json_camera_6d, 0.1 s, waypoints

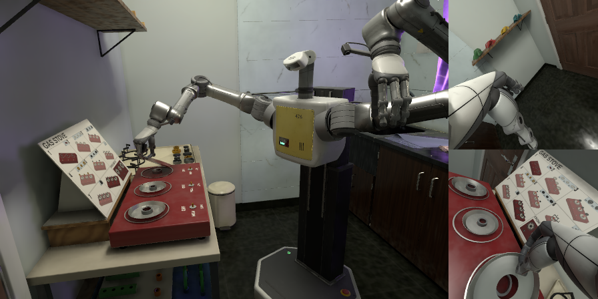R -347 43 1243, 4 96 28, -70 23 -67, 0, tips 18 43 122, 20 56 122, 7 48 68, -11 46 61. L 374 -81 665, 4 96 28, 21 -29 94, 104, tips 9 10 133, 25 -112 135, 6 -113 135, -11 -113 131. Base. Camera 535, -4 -96 -28
{"right": {"position": [-0.347, 0.043, 1.243], "rotation": [0.712, 0.169, -0.681, -0.700, 0.232, -0.675], "gripper": 0.000, "thumb": [0.018, 0.043, 0.122], "index": [0.020, 0.056, 0.122], "middle": [0.007, 0.048, 0.068], "ring": [-0.011, 0.046, 0.061]}, "left": {"position": [0.374, -0.081, 0.665], "rotation": [-0.977, -0.023, 0.210, 0.208, -0.286, 0.935], "gripper": 0.104, "thumb": [0.009, 0.010, 0.133], "index": [0.025, -0.112, 0.135], "middle": [0.006, -0.113, 0.135], "ring": [-0.011, -0.113, 0.131]}, "base": [0.000, 0.000, 0.000]}

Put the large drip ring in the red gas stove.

{"right": {"position": [-0.347, 0.052, 1.245], "rotation": [0.712, 0.169, -0.681, -0.700, 0.234, -0.674], "gripper": 0.000, "thumb": [0.021, 0.065, 0.109], "index": [0.024, 0.039, 0.112], "middle": [0.007, 0.048, 0.067], "ring": [-0.011, 0.046, 0.060]}, "left": {"position": [0.375, -0.080, 0.665], "rotation": [-0.977, -0.022, 0.211, 0.208, -0.285, 0.936], "gripper": 0.104, "thumb": [0.009, 0.010, 0.133], "index": [0.025, -0.112, 0.135], "middle": [0.006, -0.113, 0.135], "ring": [-0.011, -0.113, 0.131]}, "base": [0.000, 0.000, 0.000]}
